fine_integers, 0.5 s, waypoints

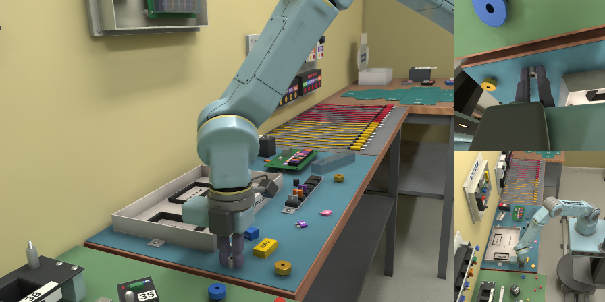R 506 352 11, 0 0 -100, 100 0 0, 11. Base. Camera 230 855 342, 47 -84 -27, -88 -47 -6
50604,35169,1069,-22200,-22193,-17,1097,0,0,0

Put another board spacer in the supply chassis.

50808,34982,4282,-22189,-22197,-9,0,1,2,0
